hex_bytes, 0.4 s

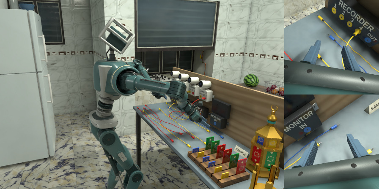R 425 558 1208, 79 61 -2, -6 4 -100, 71. L 185 532 1687, 45 61 65, 83 -2 -55, 51. Base. Camera 663, 0 29 96, 100 0 0

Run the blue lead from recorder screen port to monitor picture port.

7F07F0B356D58068745006DE8C3BB38E880B794897800800800
